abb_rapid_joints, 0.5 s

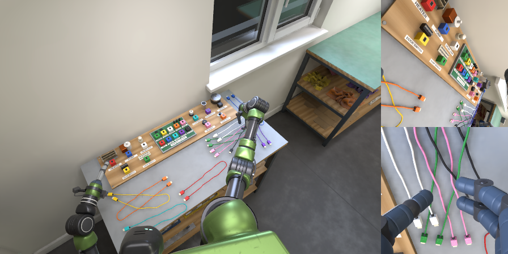R joints 49 53 55 31 -81 131, 588 -720 917, 0 1 -100, -100 -5 0, 24, tips 0 -21 146, 12 20 147, -12 20 147. L joints -7 -2 136 39 -50 144, 563 60 1029, 69 -37 -62, 44 -47 77, 126, tips 0 75 145, 12 -74 147, -12 -74 147. Torso joints 537. Base. Camera -24 -81 1995, 54 -27 -79, -47 -88 -2
T_ROB_R: MoveAbsJ [48.6,52.6,55.0,30.5,-81.2,130.8], vmax, fine, tool0;
T_ROB_R: g_MoveTo 23.8;
T_ROB_R: Set_thumb [0.0,-21.0,145.5];
T_ROB_R: Set_index [11.5,19.9,146.8];
T_ROB_R: Set_middle [-11.5,19.9,146.8];
T_ROB_L: MoveAbsJ [-6.8,-2.1,135.8,39.3,-49.5,143.9], vmax, fine, tool0;
T_ROB_L: g_MoveTo 126.1;
T_ROB_L: Set_thumb [0.0,75.2,145.4];
T_ROB_L: Set_index [11.5,-74.1,146.5];
T_ROB_L: Set_middle [-11.5,-74.1,146.5];
Set_torso [537.0];
Set_base [0.0,0.0,0.0];

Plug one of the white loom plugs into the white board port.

T_ROB_R: MoveAbsJ [49.0,53.4,52.7,31.0,-80.3,129.9], vmax, fine, tool0;
T_ROB_R: g_MoveTo 23.5;
T_ROB_R: Set_thumb [0.0,-21.1,145.8];
T_ROB_R: Set_index [11.5,20.0,147.0];
T_ROB_R: Set_middle [-11.5,20.0,147.0];
T_ROB_L: MoveAbsJ [-8.0,-1.9,135.9,37.7,-49.4,144.8], vmax, fine, tool0;
Set_base [-1.9,52.9,6.2];
